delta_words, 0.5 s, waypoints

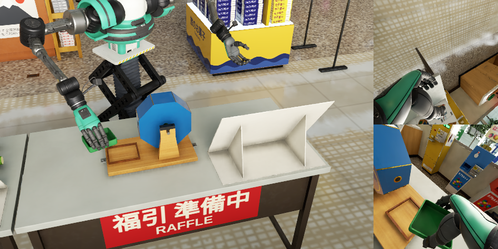R -336 828 1118, 16 98 11, 54 1 -84, 85, tips 15 -4 124, 21 96 125, 4 96 125, -13 96 121, -28 105 101. L 294 773 1729, 61 -1 -79, -14 -99 -10, 55, tips 15 -12 124, 21 -82 125, 4 -82 125, -12 -83 121, -28 -85 110. Base. Camera 951, -1 57 82, 100 1 0

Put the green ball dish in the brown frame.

R right 45 down 39 away 25 cw 17 tipright 1 close 15t500520501i499489501m501494500r500497500l500499501 L right 0 open 1t500500500i500501500m500500500r500499501l500500500
